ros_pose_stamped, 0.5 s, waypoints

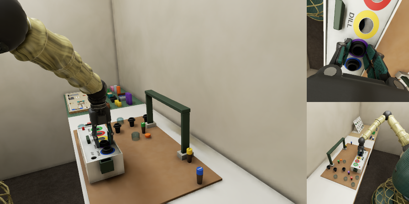R 617 -252 121, 1 -1 -100, 100 -6 1, 45. Base. Camera 435 -1068 538, 45 84 -30, 87 -48 -5
pose: {position: {x: 0.6170, y: -0.2525, z: 0.1209}, orientation: {x: 0.728, y: 0.685, z: 0.000, w: 0.008}}
gripper: {position: 0.0446}
base: {forward: 0.0000, left: 0.0000, turn_left: 0.000}

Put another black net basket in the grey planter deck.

pose: {position: {x: 0.6178, y: -0.2500, z: 0.1448}, orientation: {x: 0.728, y: 0.685, z: -0.001, w: 0.008}}
gripper: {position: 0.0576}
base: {forward: 0.0001, left: 0.0000, turn_left: 0.000}
